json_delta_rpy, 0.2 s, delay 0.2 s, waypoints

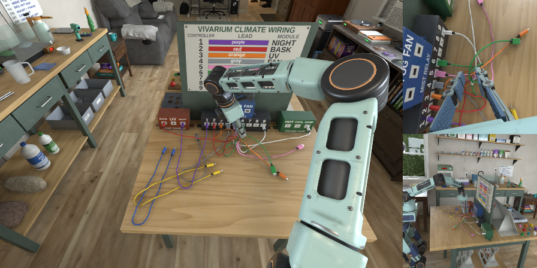R 598 1 113, 16 -39 -90, -93 -37 0, 28. Base. Camera 2 138 668, 72 3 -70, 4 -100 0

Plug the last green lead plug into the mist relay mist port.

{"arm": {"position": {"x": -22.3, "y": -29.9, "z": -0.9}, "rotation": {"roll": 0.5, "pitch": 0.6, "yaw": -30.8}}, "base": {"forward": -0.5, "left": 0.4, "turn_left": 0.0}}
